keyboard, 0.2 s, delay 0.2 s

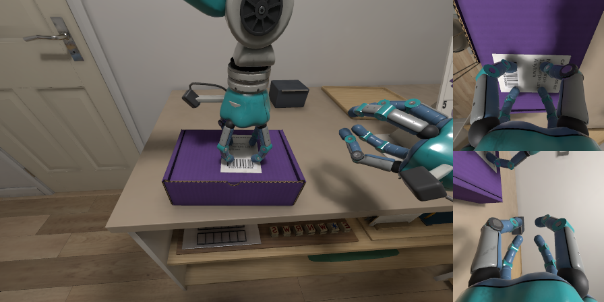R 209 135 222, -42 9 90, 66 -65 38, 33, tips 0 -23 123, 23 0 123, 0 23 123, -23 0 123. L 31 214 251, 0 100 4, -71 -3 71, 52, tips 0 33 123, 33 0 123, 0 -32 123, -33 0 124. Base. Head 0 41. Camera 305, 0 66 75, 100 0 0

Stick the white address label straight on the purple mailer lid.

L> s8 z4 ring 0 0 -1
